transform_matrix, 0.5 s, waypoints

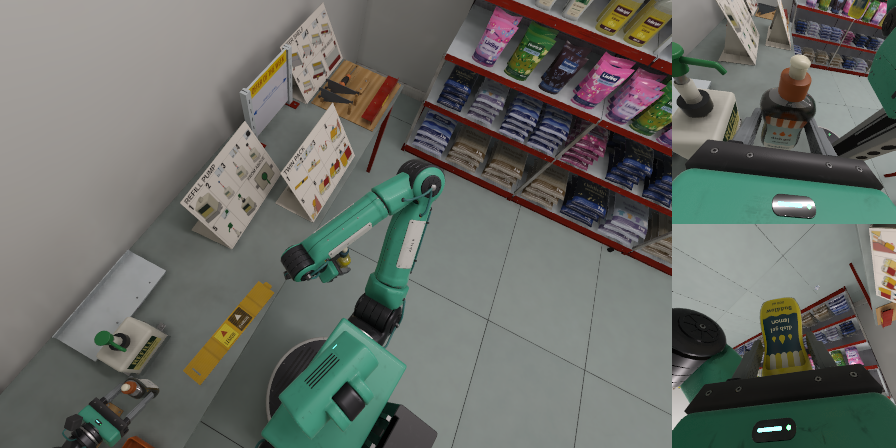R 252 -302 1205, -28 -60 -75, 91 -41 -1, 63. L 481 296 1087, 4 -90 -44, -100 -6 3, 63. Base. Camera 145 34 2143, 18 -41 -90, -80 -59 10
right matrix: 0.304 0.911 -0.277 0.252 0.685 -0.412 -0.601 -0.302 -0.662 -0.007 -0.750 1.205; gripper: 0.063
left matrix: 0.052 -0.998 0.037 0.481 -0.437 -0.056 -0.898 0.296 0.898 0.030 -0.439 1.087; gripper: 0.063
base: 0.000 0.000 0.000

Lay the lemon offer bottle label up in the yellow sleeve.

right matrix: 0.304 0.911 -0.278 0.253 0.685 -0.412 -0.601 -0.303 -0.662 -0.007 -0.750 1.205; gripper: 0.060
left matrix: 0.461 -0.882 -0.092 0.476 -0.608 -0.239 -0.757 0.214 0.646 0.405 -0.647 1.147; gripper: 0.060
